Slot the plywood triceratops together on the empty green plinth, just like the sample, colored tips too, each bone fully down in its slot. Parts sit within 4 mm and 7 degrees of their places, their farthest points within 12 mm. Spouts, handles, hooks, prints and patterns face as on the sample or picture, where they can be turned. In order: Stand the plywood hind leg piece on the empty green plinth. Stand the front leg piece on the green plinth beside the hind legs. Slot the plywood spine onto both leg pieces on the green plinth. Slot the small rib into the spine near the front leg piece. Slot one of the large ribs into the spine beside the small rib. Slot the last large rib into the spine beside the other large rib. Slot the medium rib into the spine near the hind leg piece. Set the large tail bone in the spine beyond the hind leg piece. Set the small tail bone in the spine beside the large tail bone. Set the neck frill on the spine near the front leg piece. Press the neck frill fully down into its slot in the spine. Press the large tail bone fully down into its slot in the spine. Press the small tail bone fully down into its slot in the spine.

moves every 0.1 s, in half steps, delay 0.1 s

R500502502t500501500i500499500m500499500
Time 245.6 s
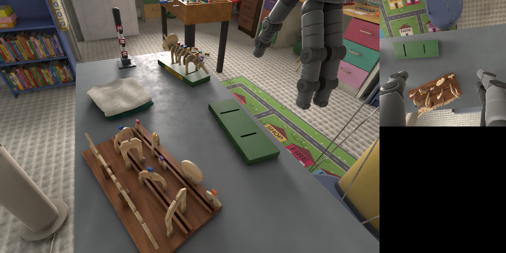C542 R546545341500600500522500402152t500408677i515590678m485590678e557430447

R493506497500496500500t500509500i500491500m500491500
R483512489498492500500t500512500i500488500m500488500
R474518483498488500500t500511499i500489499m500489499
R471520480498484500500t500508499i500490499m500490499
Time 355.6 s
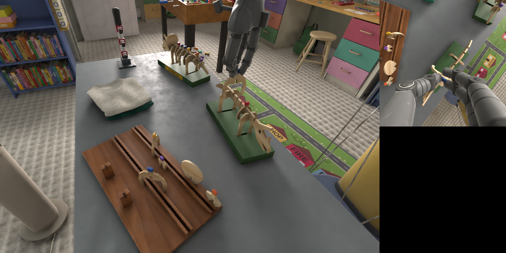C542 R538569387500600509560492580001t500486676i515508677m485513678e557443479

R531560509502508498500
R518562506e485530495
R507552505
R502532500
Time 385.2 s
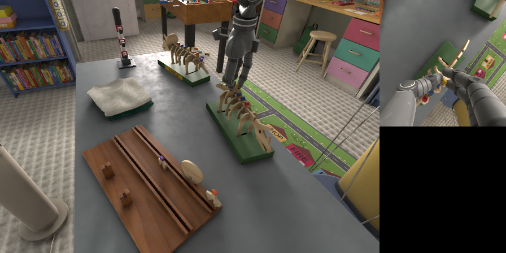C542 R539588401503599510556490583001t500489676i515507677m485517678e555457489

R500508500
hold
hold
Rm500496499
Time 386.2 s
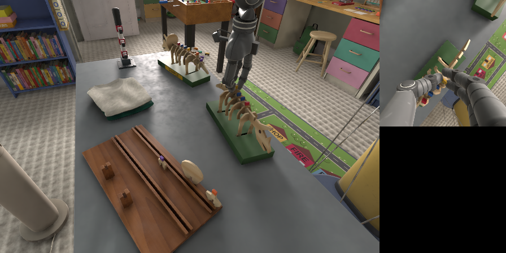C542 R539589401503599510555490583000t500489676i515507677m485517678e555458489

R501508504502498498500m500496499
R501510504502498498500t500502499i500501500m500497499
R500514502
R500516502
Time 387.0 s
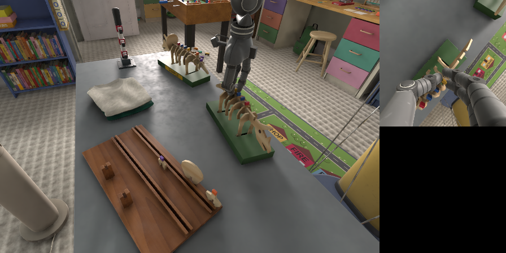C542 R539592401505599510554489583001t500488676i515507677m485517678e553460488

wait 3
R500506502
R500504502
R500502502t500501499i500502500m500497499
Rt500496500i500508501m500499500e502492498
Rt500493500i500511501m500502500
Rt500493501
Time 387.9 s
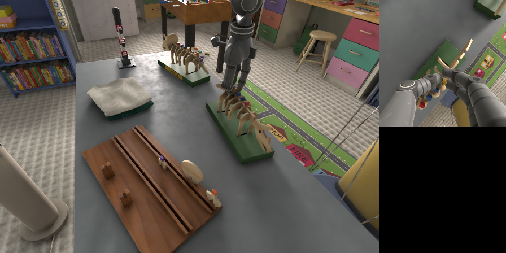C542 R539592401505599511554488583005t500486676i515511677m485516678e554459488

hold
Rt500498500i500503500
hold
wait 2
R500482500t500498500i500502500m500502500
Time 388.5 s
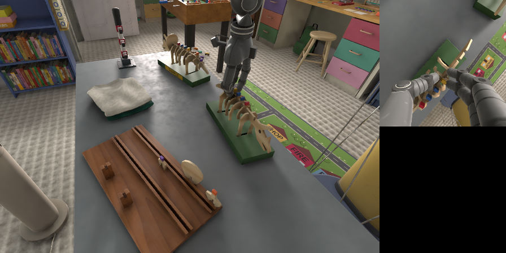C542 R539592401505599511554488583015t500480676i515518678m485518678e554459488

R499460494500502500500
R492452463498516500500t500498500i500502500m500502500
R484462430498532500500e487482452
R478482404498546500500e475492426
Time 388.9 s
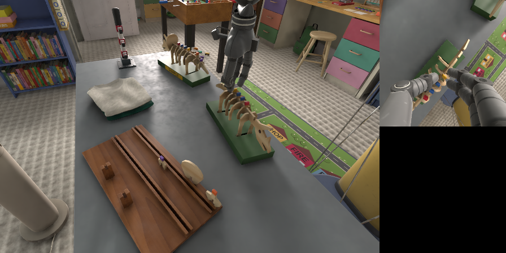C542 R538584396505599509560489579019t500478676i515520678m485520678e553455484

R475500393498550500500
R475514391497552503500
R473518389497552503500
R475520391497552503500
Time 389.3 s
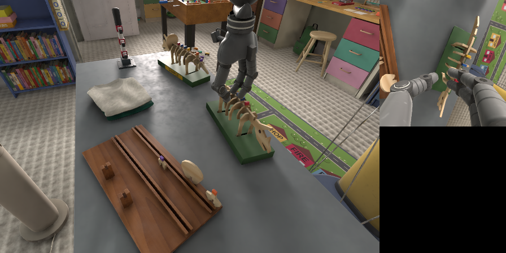C542 R533584374507600506585491553020t500478676i515520678m485520678e547459466

R475522391497552505500e476528413
R475524393497550505500
R475526393497550505500
R476528395497550505500
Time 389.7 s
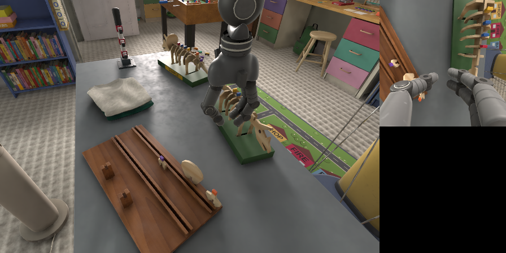C542 R528588351507600502598493518020t500478676i515520678m485520678e542466447

R476530397497550505500
R479530406499544504500e492532420
R482530420499538504500
R485532434499532504500
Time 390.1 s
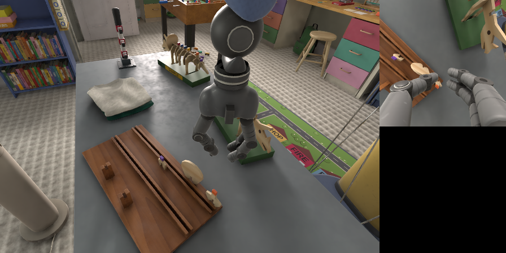C542 R523594330505600500599495485020t500478676i515520678m485520678e540474429

R486536446499528504500
R490540463499518504500
R496540481498510502500
R499528496498504502500
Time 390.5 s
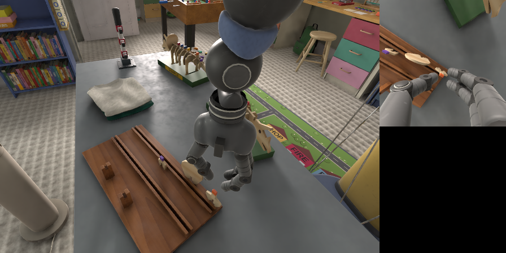C542 R521602319504600500595497468020t500478676i515520678m485520678e539482420

hold
R500500502
hold
hold
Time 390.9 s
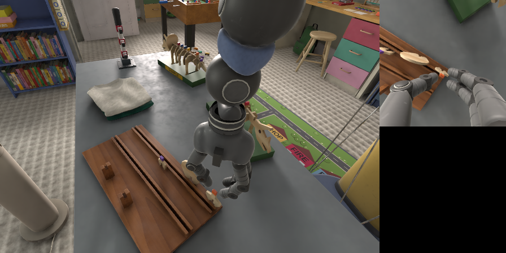C542 R520604318503600499594497467020t500478676i515520678m485520678e539483420

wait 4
R501500504
hold
hold
hold
R501512504500502498500
R499522504t500503500i500497500m500497500
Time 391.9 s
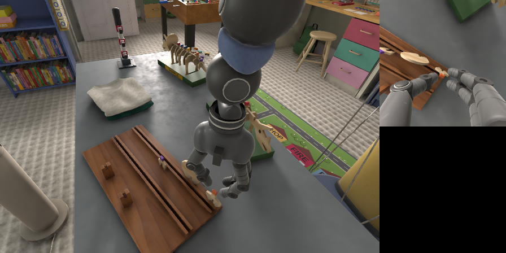C542 R520604319503600499594497467020t500478676i515520678m485520678e539483421

R497532505t500503499i500498499m500498499
R499532504t500503500i500498500m500498500
R501530504t500502500i500499500m500498500
R501522504t500500501i500499501m500499501
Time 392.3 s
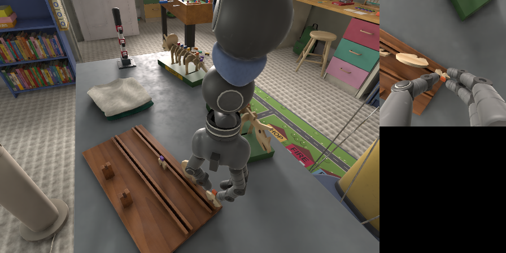C542 R520610319504600499594496466015t500481676i515518677m485518678e539487420

R500512502500500500500t500502500i500499500m500498500e501496496
Rt500499500m500500501e501494496
Rm500501500
Rt500504500i500496500m500496500
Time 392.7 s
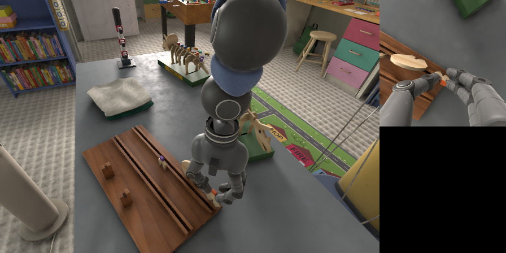C542 R520612319504600499594496466013t500481676i515517678m485517678e539487420

Rm500494499
Ri500496500m500494500
Rt500505500i500496500m500495500
Rt500499500i500496500m500499500
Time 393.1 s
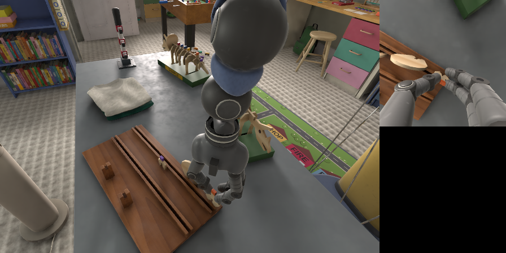C542 R520612319504600499594496466006t500485677i515513678m485514679e539487420

Ri500496500m500500499
Rt500499499i500495500
Rt500503499i500500499m500497499
Rt500506498i500499499m500495499
